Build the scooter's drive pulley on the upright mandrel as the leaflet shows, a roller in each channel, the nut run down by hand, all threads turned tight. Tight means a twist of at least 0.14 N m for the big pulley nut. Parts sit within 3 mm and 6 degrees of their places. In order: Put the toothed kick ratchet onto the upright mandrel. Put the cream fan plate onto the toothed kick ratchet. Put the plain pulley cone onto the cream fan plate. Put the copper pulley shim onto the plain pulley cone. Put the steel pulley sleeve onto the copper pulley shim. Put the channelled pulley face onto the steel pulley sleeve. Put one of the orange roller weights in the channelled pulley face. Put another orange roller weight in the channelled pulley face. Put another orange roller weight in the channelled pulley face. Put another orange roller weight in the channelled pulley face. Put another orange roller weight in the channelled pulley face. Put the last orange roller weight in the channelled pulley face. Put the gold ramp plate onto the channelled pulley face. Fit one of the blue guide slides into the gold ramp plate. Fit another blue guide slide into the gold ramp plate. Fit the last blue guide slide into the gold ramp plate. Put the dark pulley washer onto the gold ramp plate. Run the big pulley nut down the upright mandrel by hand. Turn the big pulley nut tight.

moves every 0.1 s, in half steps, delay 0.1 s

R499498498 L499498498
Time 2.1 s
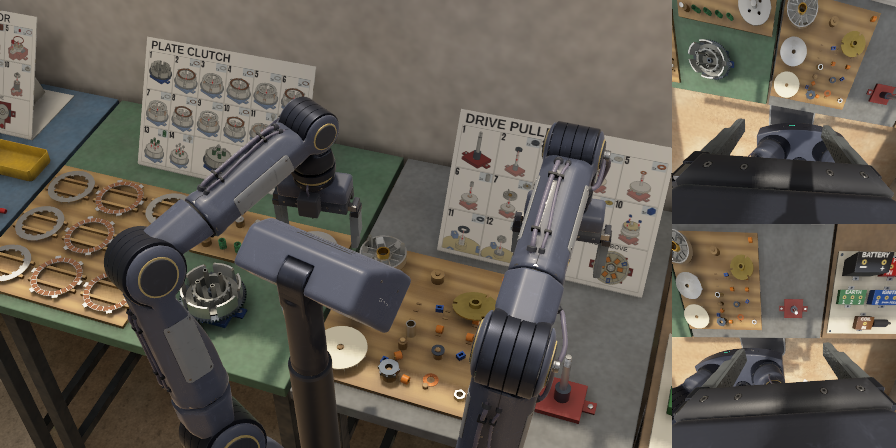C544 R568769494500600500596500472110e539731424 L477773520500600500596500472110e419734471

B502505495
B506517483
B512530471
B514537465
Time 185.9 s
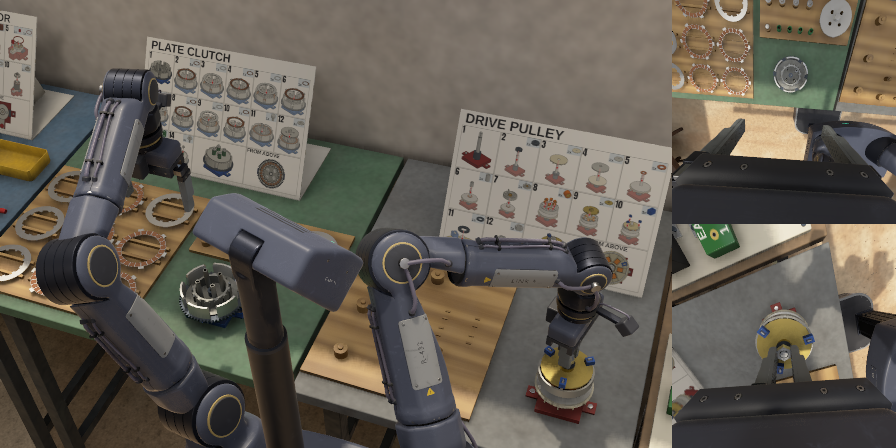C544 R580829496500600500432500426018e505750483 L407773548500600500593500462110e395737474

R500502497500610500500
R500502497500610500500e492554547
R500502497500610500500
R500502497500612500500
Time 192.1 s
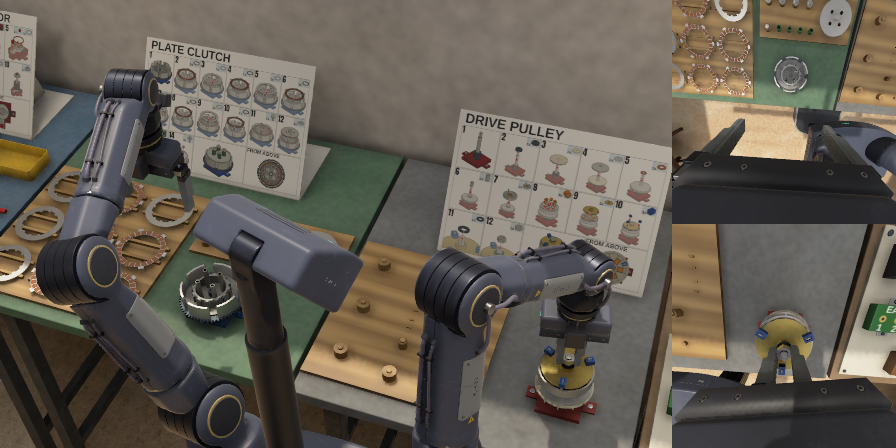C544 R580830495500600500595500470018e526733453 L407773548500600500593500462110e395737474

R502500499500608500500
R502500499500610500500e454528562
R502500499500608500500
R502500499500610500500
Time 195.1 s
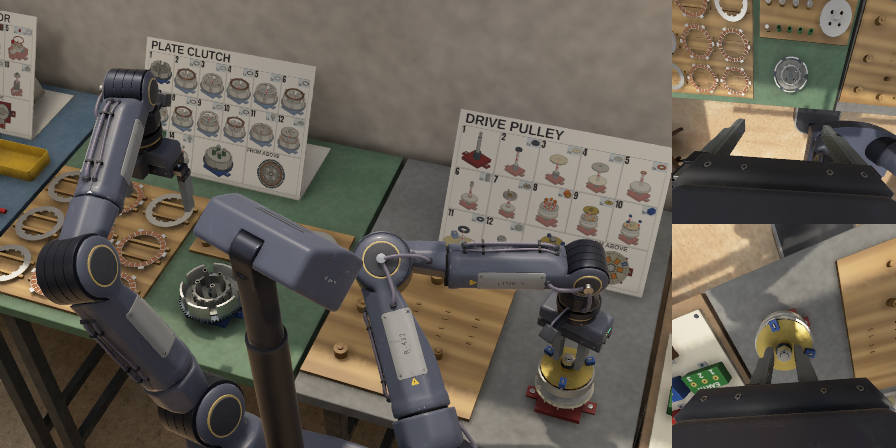C544 R580830496500600500415500552028e502771501 L407773548500600500593500462110e395737474

R502498499500392500500
R499498498500390500500e505450461
R500498497500390500500
R500500497500392500500e511454459
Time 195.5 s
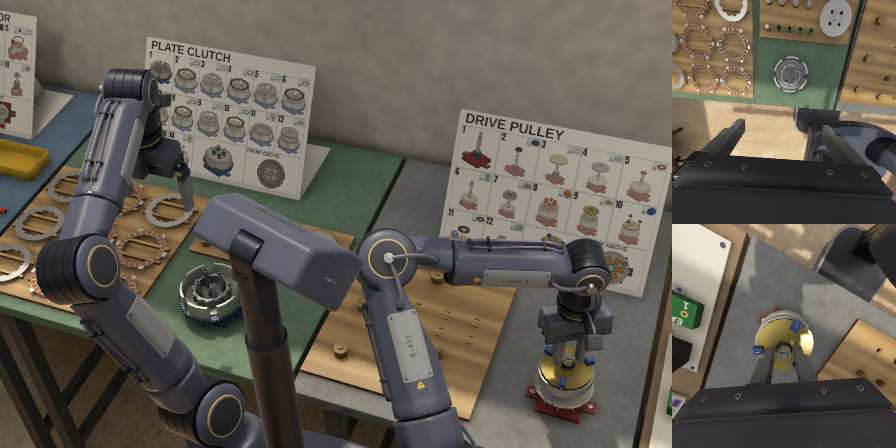C544 R580830496500600500403500475028e503760494 L407773548500600500593500462110e395737474

R500500497500390500500
R500500497500390500500
R502498499500390500500e523454449
R502498499500390500500
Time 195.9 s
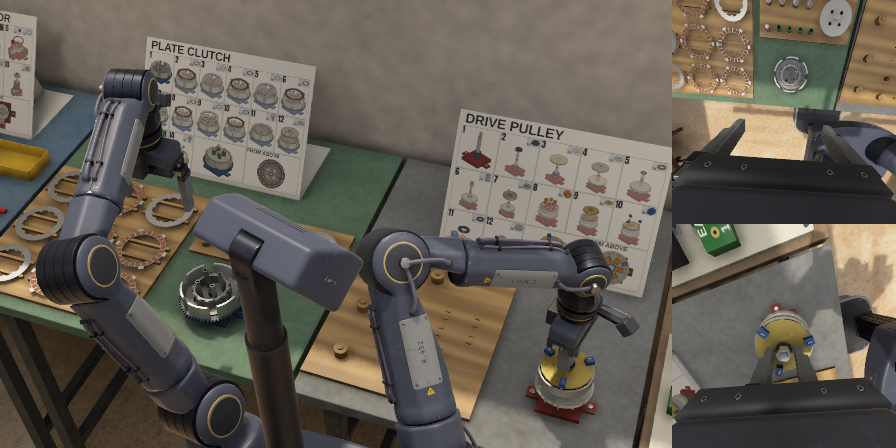C544 R580830495500600500451500413028e506750484 L407773548500600500593500462110e395737474

R500498497500390500500
R500498497500390500500e532462444
R500500497500394500500
R500500500500394500500
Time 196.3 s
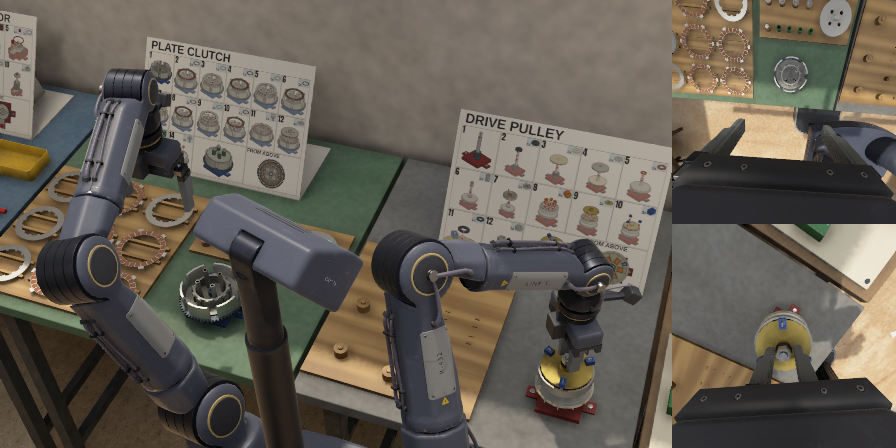C544 R580830495500600500530500405028e512741471 L407773548500600500593500462110e395737474

R499498498500392500500e541474442
R500498497500388500500
R500498497500392500500
R500498497500392500500e546486448
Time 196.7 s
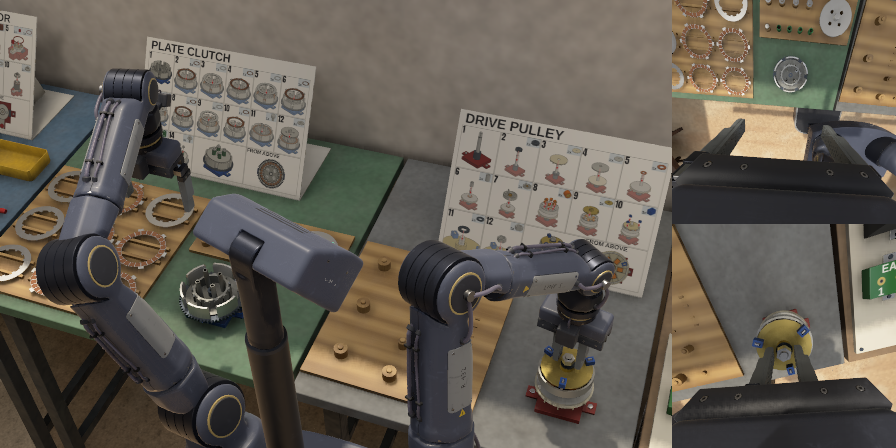C544 R580830495500600500589500455028e521735459 L407773548500600500593500462110e395737474

R500500497500390500500
R500500497500392500500
R500498497500392500500e540498461
R499498498500394500500
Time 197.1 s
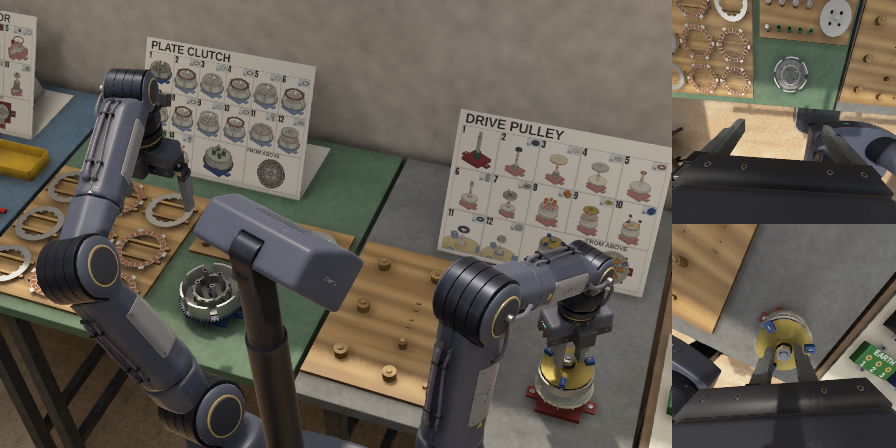C544 R580830495500600500594500533028e531733448 L407773548500600500593500462110e395737474

R499500498500392500500
R500500497500388500500e527502476
R500498497500396500500
R499498498500438500500
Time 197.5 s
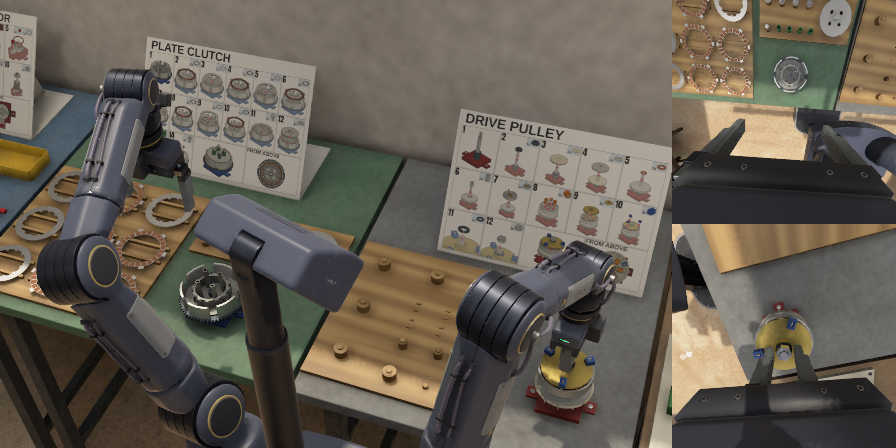C544 R580830495500600500541500591028e538733442 L407773548500600500593500462110e395737474

R499498498500478500500
hold
R499498498503500500472
hold
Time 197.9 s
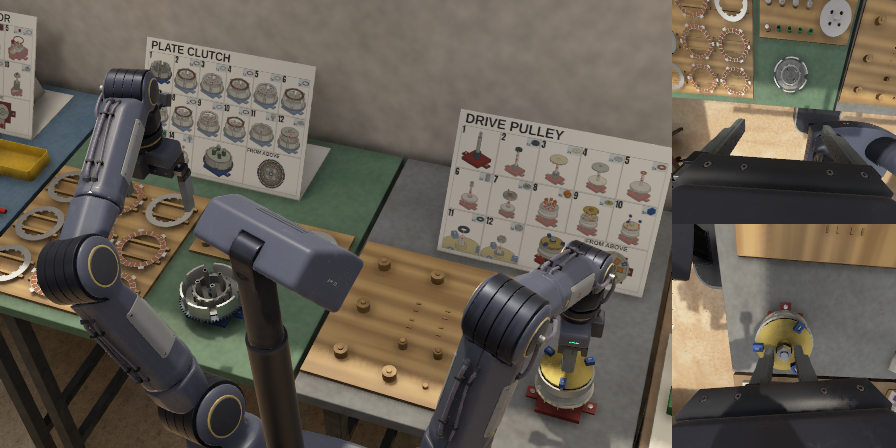C544 R580830496500600500524500597028e540733440 L407773548500600500593500462110e395737474

R500500497500500500500
hold
hold
hold
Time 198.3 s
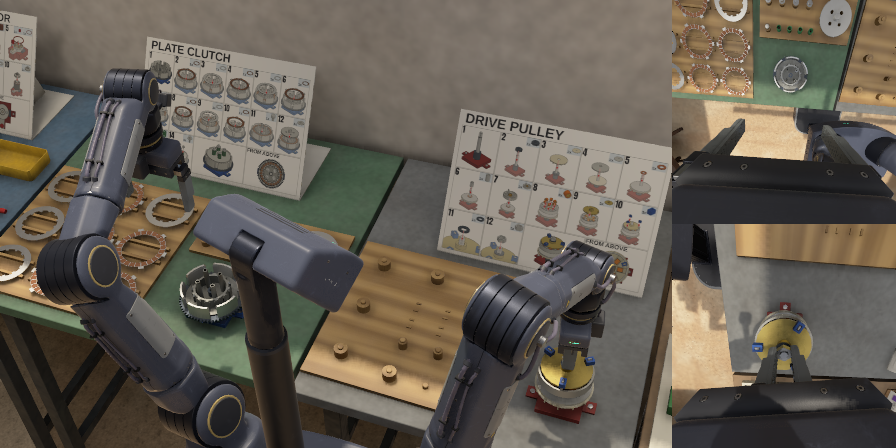C544 R580830496500600500524500597018e540733440 L407773548500600500593500462110e395737474

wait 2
R500500497500546500500
R500500497500590500500e479498519
R500500497500610500500
R500500497500610500500e466498532
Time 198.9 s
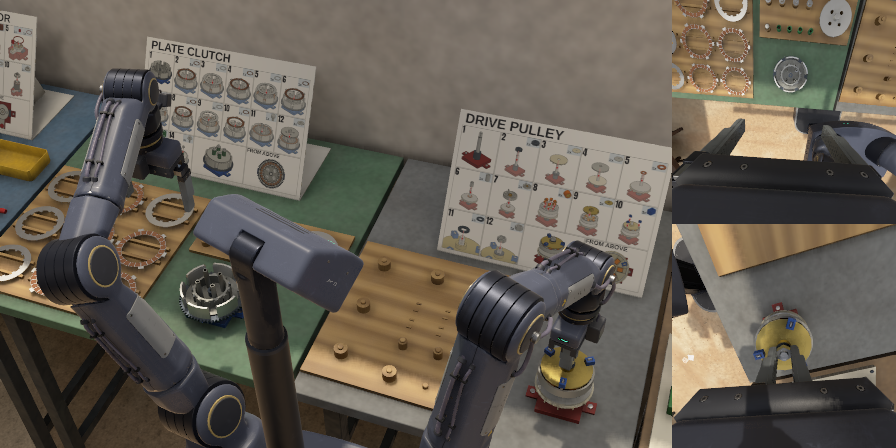C544 R580830496500600500561500580018e538733441 L407773548500600500593500462110e395737474

R500500497500610500500
R500500497500610500500
R500500497500610500500e456504545
R500500497500610500500
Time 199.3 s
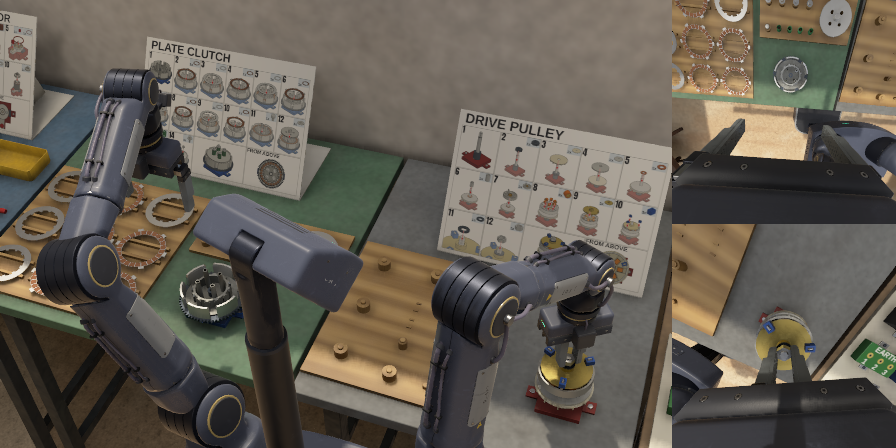C544 R580830495500600500599500510018e531733448 L407773548500600500593500462110e395737474

R500500497500608500500
R500500497500610500500e450518560
R500500497500610500500
R500500497500610500500
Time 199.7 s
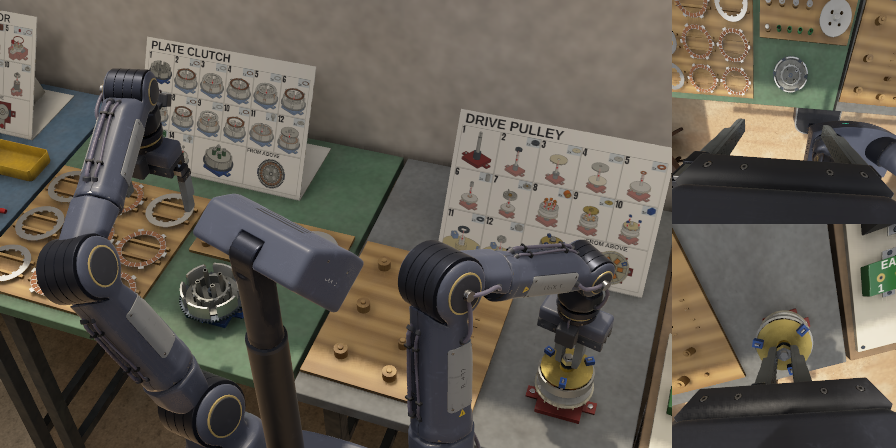C544 R580830496500600500577500436018e521735459 L407773548500600500593500462110e395737474

R500500497500612500500
R500500497500608500500e461536564
R500500497500608500500
R500500497500608500500
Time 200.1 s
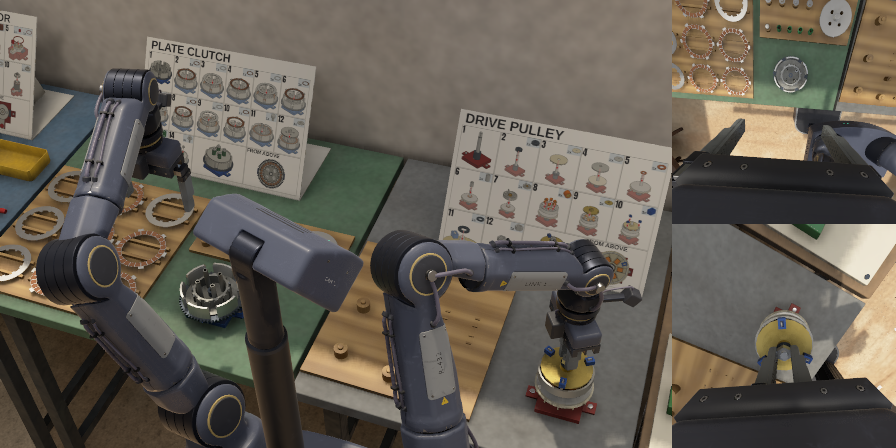C544 R580830496500600500507500400018e512741472 L407773548500600500593500462110e395737474

R500500497500610500500
R500500497500610500500e476550560
R500500497500608500500
R500500497500610500500
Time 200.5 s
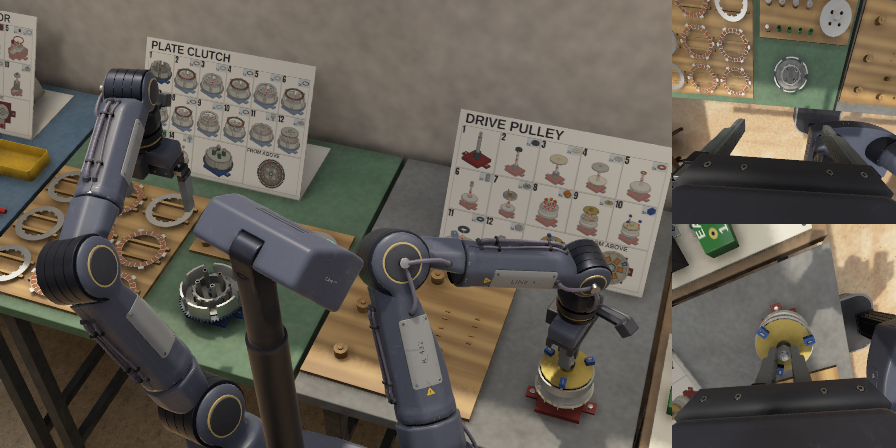C544 R580830496500600500432500427018e505750484 L407773548500600500593500462110e395737474

R500500497500608500500e487552548
R500500497500608500500
R500500497500608500500
R500500497500610500500e497554541
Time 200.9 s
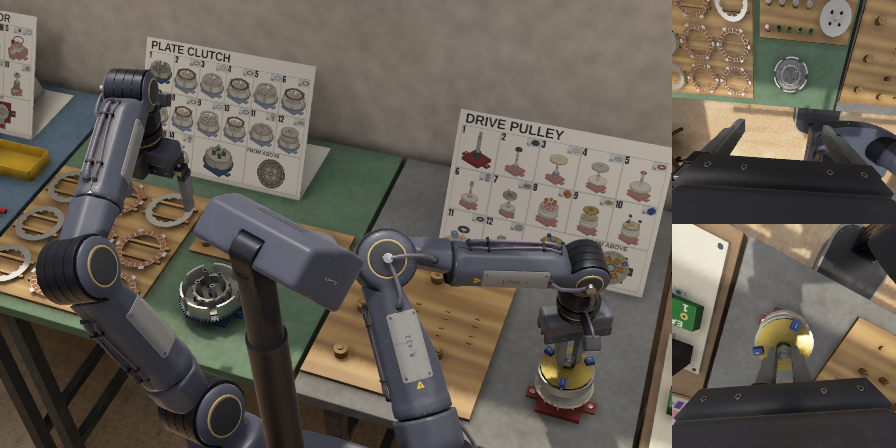C544 R580830496500600500400500497018e502761494 L407773548500600500593500462110e395737474

R500500497500610500500
R500500497500602500500
R500500497500566500500
R500500497500524500500
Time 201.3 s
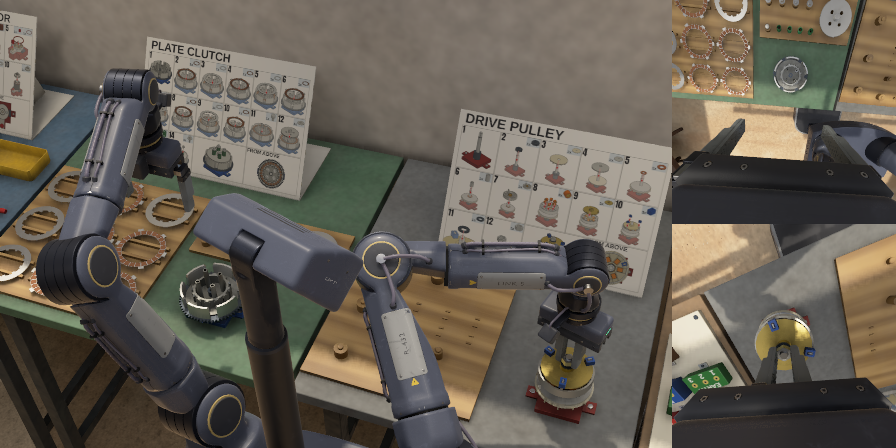C544 R580830496500600500425500566018e502771501 L407773548500600500593500462110e395737474

hold
hold
R500500497500500500510
hold
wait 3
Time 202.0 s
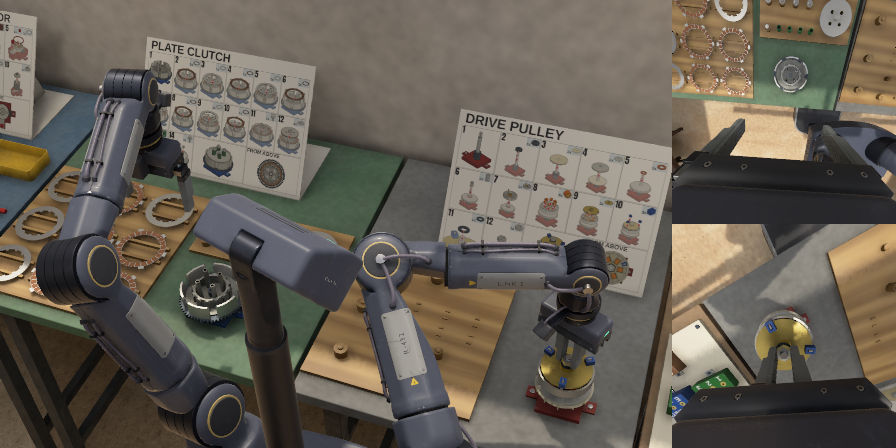C544 R580830496500600500428500569020e502772502 L407773548500600500593500462110e395737474

hold
R500498497500492500500e501502502
R500498497500456500500e501486492
R500500497500414500500
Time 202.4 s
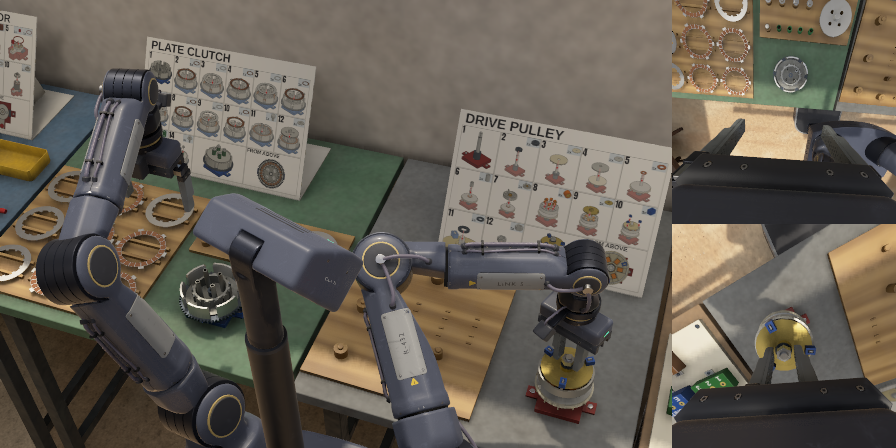C544 R580830496500600500427500568028e502772502 L407773548500600500593500462110e395737474

R500500497500394500500
R500498497500392500500e504452466
R500498500500392500500
R500500500500390500500
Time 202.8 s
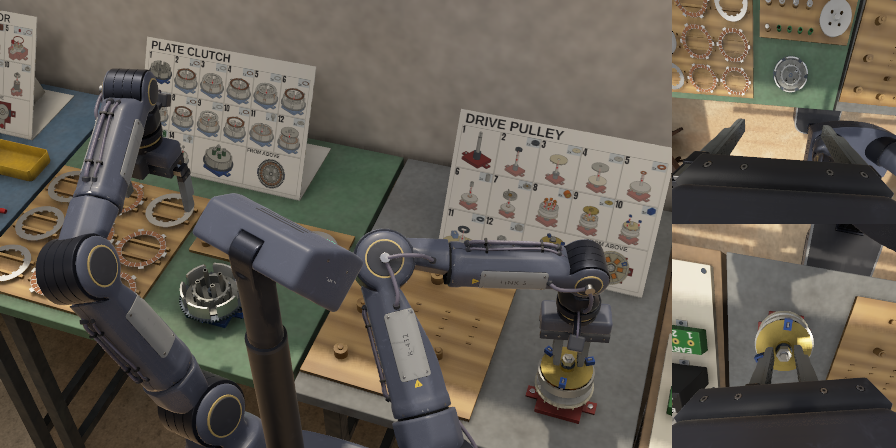C544 R580830495500600500400500505028e502763496 L407773548500600500593500462110e395737474

R500500497500392500500e512452457
R500498497500392500500
R500498497500390500500
R500498497500388500500e523454449
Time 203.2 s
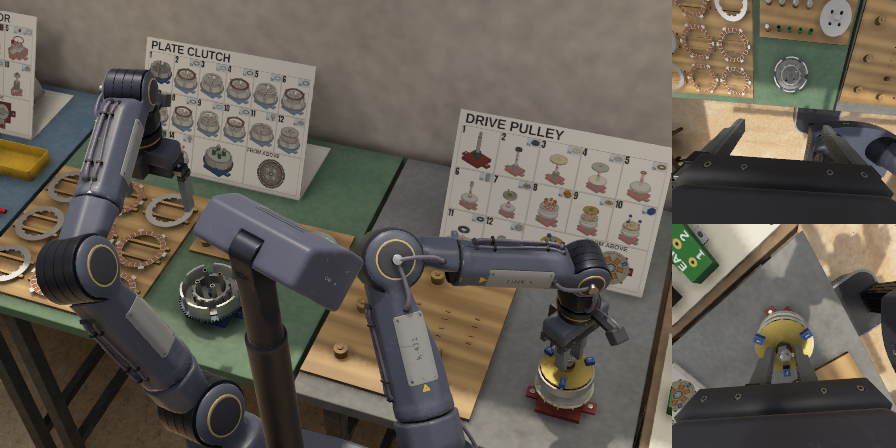C544 R580830496500600500427500432028e505753487 L407773548500600500593500462110e395736474

R500500497500390500500
R502500499500392500500
R500498497500390500500e534462443
R500498497500392500500
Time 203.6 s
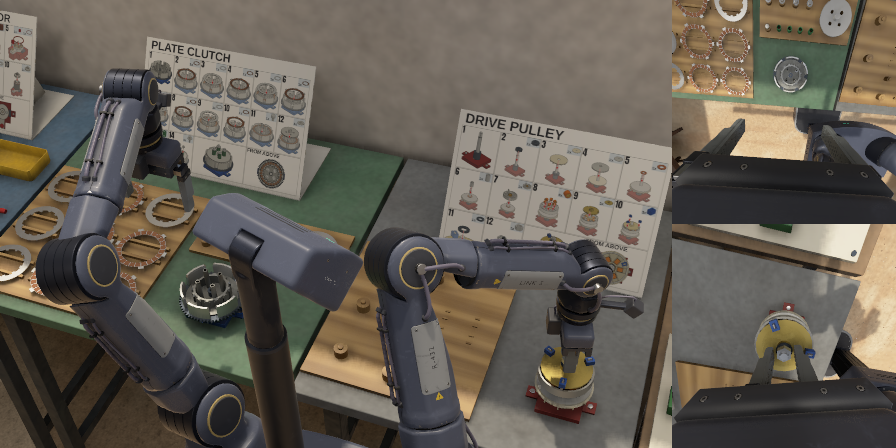C544 R580830496500600500500500400028e510743475 L407773548500600500593500462110e395736474

R500498497500392500500
R502498499500390500500e542474444
R499500498500390500500
R499500498500390500500
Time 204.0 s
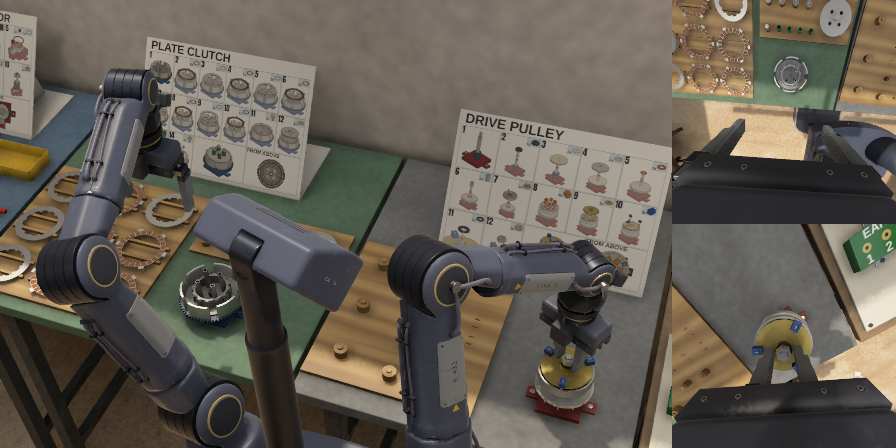C544 R580830495500600500571500430028e518736462 L407773548500600500593500462110e395737474

R500498497500390500500e547486447
R502498499500390500500
R500500497500392500500
R500498497500390500500e541496458
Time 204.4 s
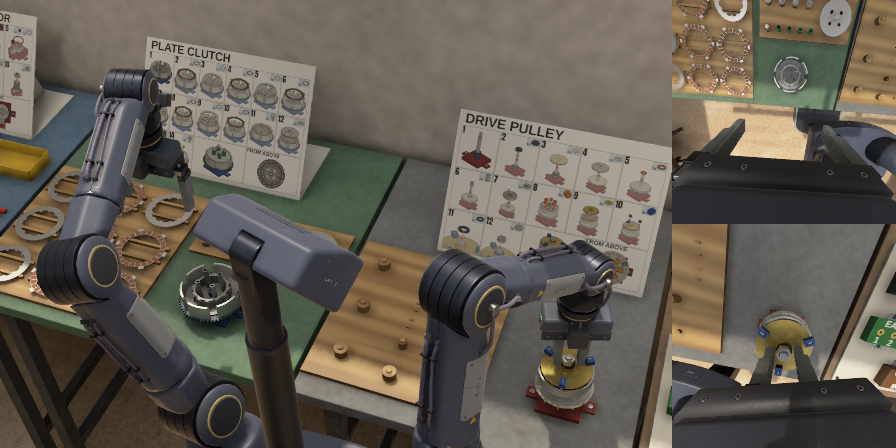C544 R580830496500600500600500503028e528733451 L407773548500600500593500462110e395737474

R500498497500390500500
R499498498500392500500
R499500498500392500500e526502475
R500500497500398500500
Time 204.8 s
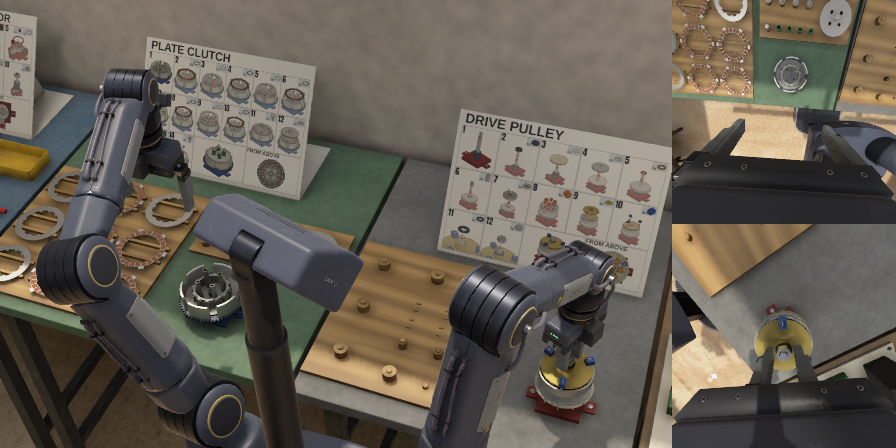C544 R580830496500600500567500574028e537733443 L407773548500600500593500462110e395737474

R500498497501434502500
R500498497501476502500
hold
R499500498502500499472
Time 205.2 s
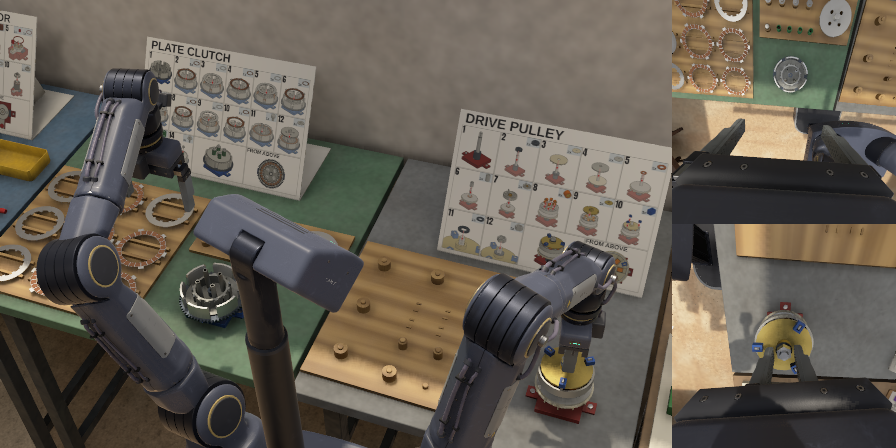C544 R580830495499600500524500597028e540734440 L407773548500600500593500462110e395737474

hold
hold
hold
hold
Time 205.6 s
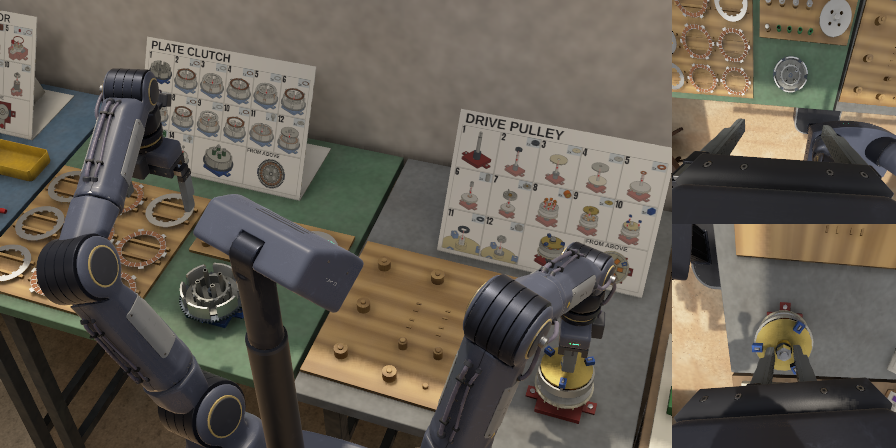C544 R580830496500600501524499597019e540733440 L407773548500600500593500462110e395737474

hold
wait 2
R499498498500546500500e486498514
R499498498500590500500
R499498498500606500500
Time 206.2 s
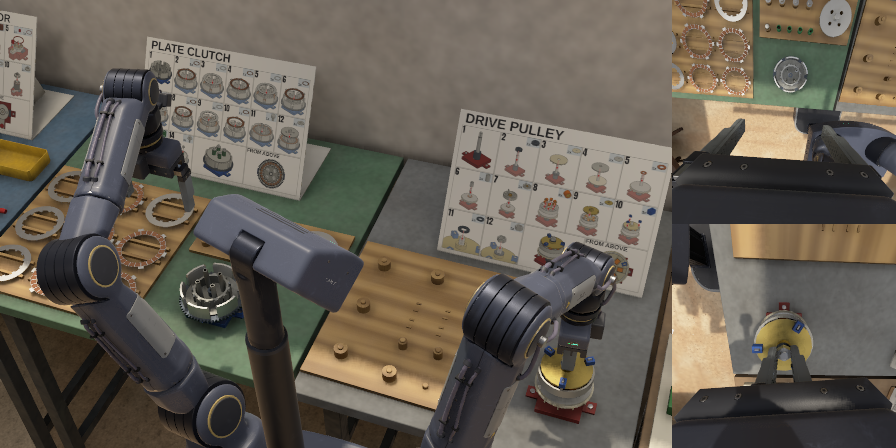C544 R580830496500600501536500593018e539733441 L407773548500600500593500462110e395737474

R499500498498610501500e470498529
R499500498498610501500
R499500498500610500500e458502541
R499498498500610500500
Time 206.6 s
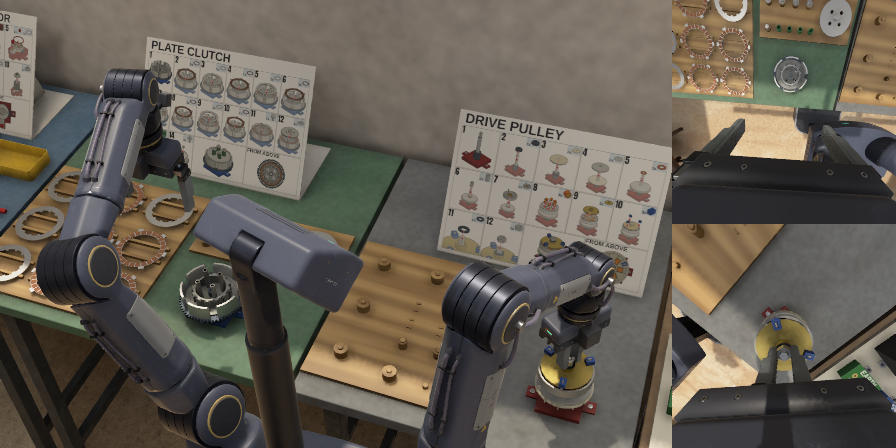C544 R580830495500600500592500540018e533733446 L407773548500600500593500462110e395737474

R502498499500610500500e453508550
R502500499500610500500
R502500499500610500500
R502500499500610500500e452522561
